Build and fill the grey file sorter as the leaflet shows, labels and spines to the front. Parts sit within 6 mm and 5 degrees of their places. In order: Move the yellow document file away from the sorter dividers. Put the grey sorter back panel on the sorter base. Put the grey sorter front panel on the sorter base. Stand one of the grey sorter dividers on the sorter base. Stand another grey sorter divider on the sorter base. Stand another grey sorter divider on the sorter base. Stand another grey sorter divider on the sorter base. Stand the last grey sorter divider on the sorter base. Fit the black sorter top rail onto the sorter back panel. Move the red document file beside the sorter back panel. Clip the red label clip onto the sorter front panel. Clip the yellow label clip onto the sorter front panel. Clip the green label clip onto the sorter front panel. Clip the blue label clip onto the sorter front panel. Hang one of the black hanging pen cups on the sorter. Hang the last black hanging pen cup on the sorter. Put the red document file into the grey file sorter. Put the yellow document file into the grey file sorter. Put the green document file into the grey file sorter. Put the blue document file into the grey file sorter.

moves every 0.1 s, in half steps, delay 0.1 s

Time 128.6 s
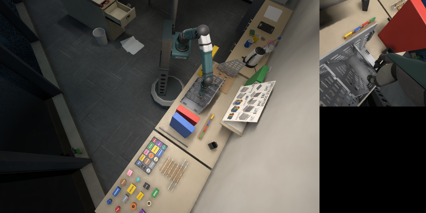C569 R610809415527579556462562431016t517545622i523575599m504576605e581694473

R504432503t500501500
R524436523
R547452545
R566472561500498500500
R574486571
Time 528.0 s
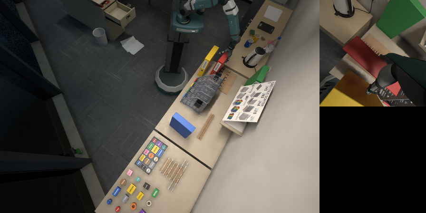C569 R669799515453580538562560450096t502517626i524629611m504633617e623674537

Ri501503497
Rt501497499
Rt501496499
Rt501503500i500504496
Rt503518500
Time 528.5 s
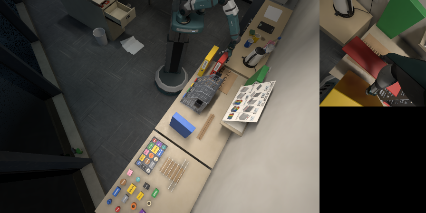C569 R670800515453580538562560450096t503515626i524629611m504633617e623674537

Rt504522498
Rt505523497i500503497
Rt505523494i501504496
Rt505520495
Rt505519494
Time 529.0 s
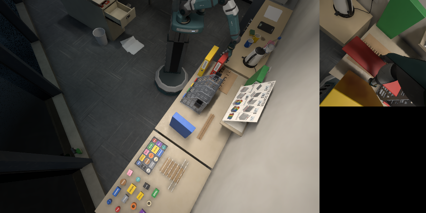C569 R670799515453580538562560450076t508541623i524630610m504633617e623674537

Rt507518492
Rt509518491i500504496
R500500500
Rt506515492i499502498m500499501
Rt505514493i499500500m500498502
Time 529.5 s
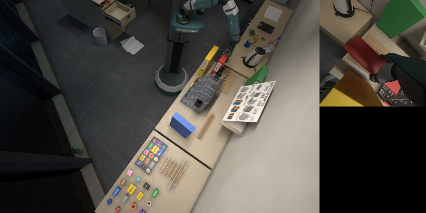C569 R669799514453580538562560450067t513553620i525635606m504634617e623674537

Rt504513493m499497502
R502500500500500500500
hold
hold
R500502502
hold
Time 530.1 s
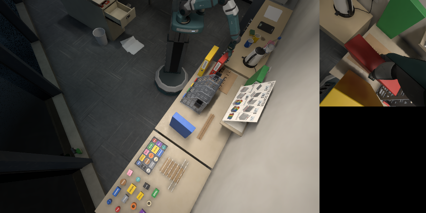C569 R669799514453580538562561450067t516553620i525636606m504633618e623674537

hold
hold
hold
R500492500
R500484500
R502478498
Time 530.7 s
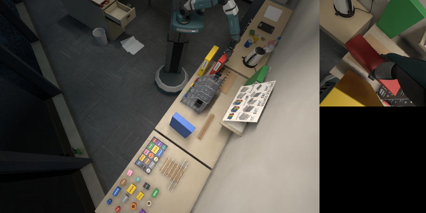C569 R669799515453580538562561450067t518553620i525636605m504634617e623674537

R500476500
R500480500
hold
hold
hold
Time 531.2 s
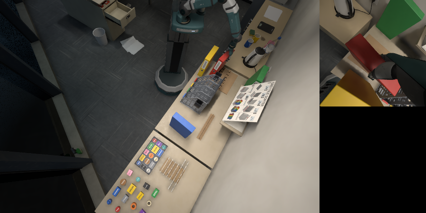C569 R670795515453579538562561450067t518553620i525636605m503634617e622672538

R500488498
R498476498
R498464498
R498456498
R499444496498502498500
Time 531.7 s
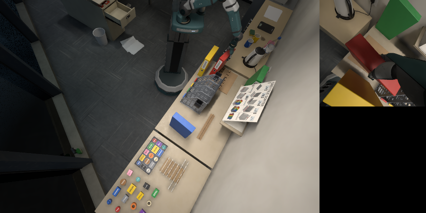C569 R670790514453579538562561450067t518553620i525636605m503634617e620669538

R497434493500504498500
R494422489500506500500
R491414482500508500500
R487402473500512500500
R481396468502518502500
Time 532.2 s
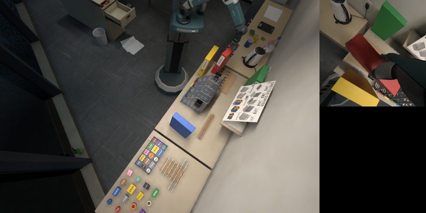C569 R668771511455580541559560446067t518553620i525636605m503634617e612661541

R477394461502522502500
R474398455502526500500
R467402449500532500500
R459406446500538500500
R452410442500544500500
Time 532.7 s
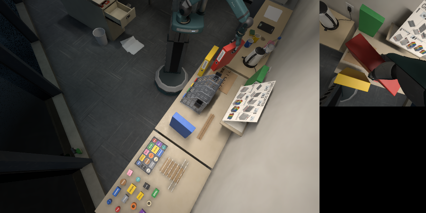C569 R661744500466579551543561434067t518553620i524636605m504634617e601652542

R444418441500548500500
R440430440498554498500
R437442442496558497500
R437454442496560497500
R439466444498560498500
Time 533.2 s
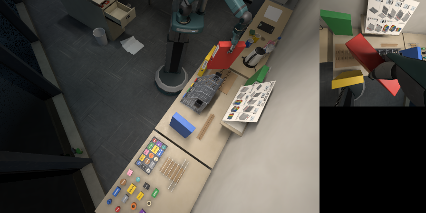C569 R647726485494580560507560421067t518553620i524636605m503634617e589647542

R449478446498556498500
R458488450498550498500
R468496451498542498500
R474500453498538498500
R482504456500532498500
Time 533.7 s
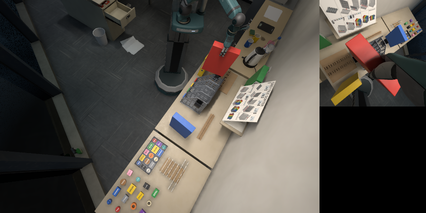C569 R636722471523580555471560425067t518553620i524636605m503634617e583646540

R486506463500524498500
R493508474500516500500
R497506483
R499502494498502498500m501499500
R500498498498502500500m502499500
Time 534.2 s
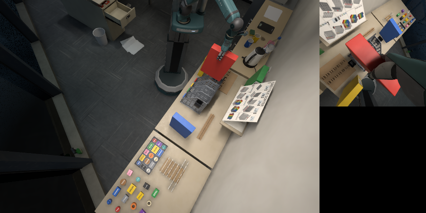C569 R634724463531580551459560431067t518553620i525636605m503634617e584649535

Rm503498501
Rm502497502
R498498500m501496503
R498500502m500496503
R499502504
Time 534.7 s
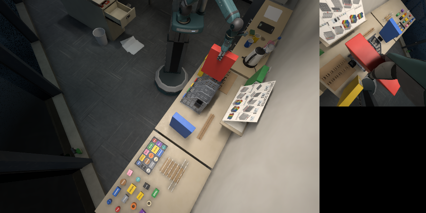C569 R635724463532580551459560431067t518553620i525636605m505634617e584649535

R499504504
R499510504
R501524504
R502540502
R502554500
